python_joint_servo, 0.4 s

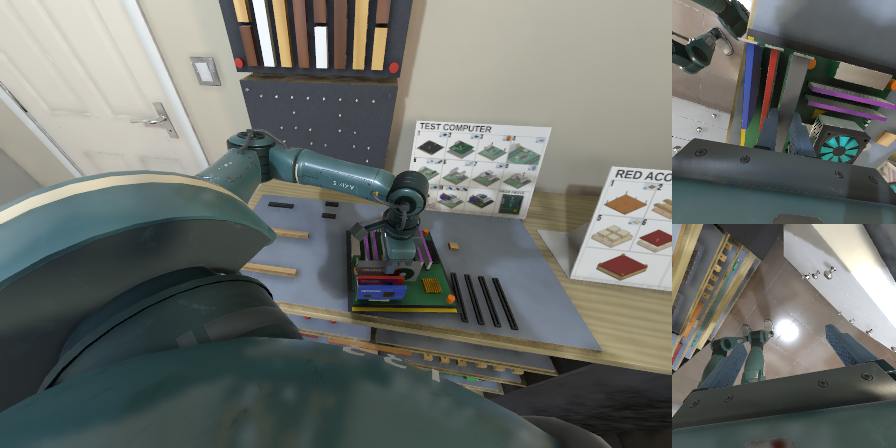R joints 100 83 -93 118 -86 95 -145, 362 -380 216, 0 0 -100, 0 -100 0, 110. L joints 73 52 -85 118 -103 87 21, 392 197 106, 1 0 -100, 71 71 0, 17. Torso joints 434. Base. Head 46 44. Camera 86 59 545, 50 51 -70, 72 -69 0
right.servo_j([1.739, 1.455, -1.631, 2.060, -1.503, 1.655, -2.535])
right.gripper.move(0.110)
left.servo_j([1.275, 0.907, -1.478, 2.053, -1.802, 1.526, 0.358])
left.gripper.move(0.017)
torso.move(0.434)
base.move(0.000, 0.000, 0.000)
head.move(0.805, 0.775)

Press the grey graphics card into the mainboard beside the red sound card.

right.servo_j([1.738, 1.449, -1.631, 2.054, -1.502, 1.656, -2.535])
left.servo_j([1.246, 0.907, -1.492, 2.036, -1.826, 1.496, 0.347])
left.gripper.move(0.000)
head.move(0.802, 0.775)
